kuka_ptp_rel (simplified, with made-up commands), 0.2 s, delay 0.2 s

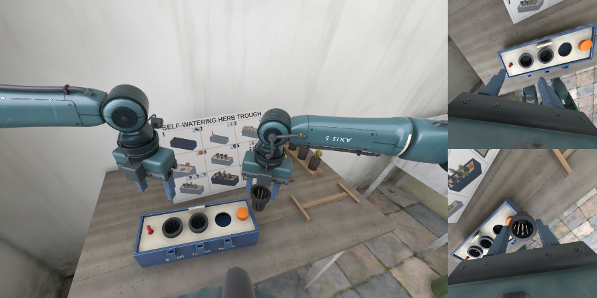R joints 93 29 -97 104 -89 84 88, 430 -77 181, 0 0 -100, -23 -97 0, 55. L joints 114 49 -109 123 102 -82 57, 372 181 243, 1 1 -100, -24 -97 -2, 67. Torso joints 483. Base. Head 4 38. Camera 115 6 574, 79 5 -62, 6 -100 0

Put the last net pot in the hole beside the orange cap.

R: PTP_REL {A1 -0.01, A2 0.07, A3 0.00, A4 0.03, A5 0.00, A6 -0.02, A7 -0.04}
R: GRIP(53.2)
L: PTP_REL {A1 0.00, A2 -0.09, A3 0.01, A4 -0.02, A5 0.02, A6 -0.01, A7 0.06}
L: GRIP(67.6)
SET_base({forward -3.1, left -20.2, turn_left 3.73})
